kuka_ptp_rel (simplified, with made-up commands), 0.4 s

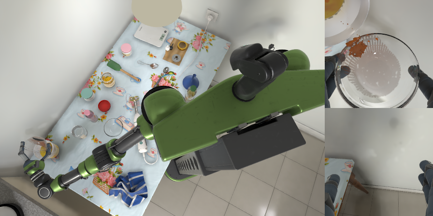R joints 69 -11 134 60 -97 62, 360 -524 207, 62 -47 -63, -61 -79 0, 126, tips 0 -75 146, 12 74 147, -12 74 147. L joints 98 43 34 108 -80 114, 231 856 192, 96 -6 -27, 24 64 73, 101, tips 0 59 146, 12 -63 147, -12 -56 147. Torso joints 584. Base. Camera -96 309 1264, 28 -13 -95, -33 -94 3

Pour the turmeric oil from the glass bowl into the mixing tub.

L: PTP_REL {A1 -0.10, A2 -0.16, A3 0.36, A4 -0.01, A5 0.16, A6 0.16}
L: GRIP(86.5)
